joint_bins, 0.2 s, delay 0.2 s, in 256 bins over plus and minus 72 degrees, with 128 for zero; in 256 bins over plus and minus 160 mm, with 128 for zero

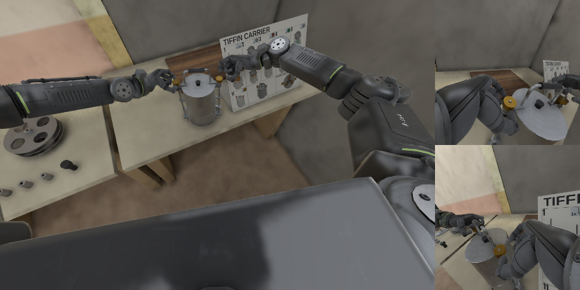R joints 68 42 -78 68 139 -48 -8, 600 -115 205, -36 76 -54, 91 42 0, 18, tips 14 18 91, 14 61 92, 5 36 62, -8 34 55, -18 33 50. L joints 92 40 -120 91 116 3 44, 605 53 194, -2 -84 -55, -100 2 0, 19, tips 13 -17 90, 14 -61 91, 5 -37 63, -8 -34 56, -18 -33 50. Torso joints 766. Base. Camera 117 -11 616, 45 -8 -89, -17 -98 0

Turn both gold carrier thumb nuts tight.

128 127 128 127 128 126 127 59 128 128 128 128 128 128 128 128 128 128 128 128 128 128 128 128 128 128 128 128 128 128 60 128 128 128 128 128 128 128 128 128 128 128 128 128 128 128 128 128 128 128
